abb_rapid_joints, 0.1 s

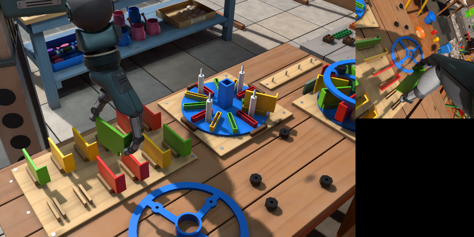R joints 79 43 92 24 -32, 169 -579 188, -35 12 -93, 58 -76 -31, 86, tips 15 -2 125, 21 100 125, 4 98 125. Torso joints 724. Base. Camera 128 -1149 680, 22 74 -64, 96 -29 0
MoveAbsJ [78.9,42.9,91.6,23.9,-31.8], vmax, fine, tool0;
g_MoveTo 85.7;
Set_thumb [15.4,-1.8,124.6];
Set_index [21.3,99.9,125.4];
Set_middle [3.8,97.9,125.4];
Set_torso [723.8];
Set_base [0.0,0.0,0.0];

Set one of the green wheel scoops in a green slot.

MoveAbsJ [73.3,44.3,88.6,26.3,-32.3], vmax, fine, tool0;
g_MoveTo 70.9;
Set_thumb [16.2,16.3,125.8];
Set_index [20.2,84.3,127.7];
Set_middle [3.7,93.6,125.5];
Set_base [-0.2,0.0,0.0];
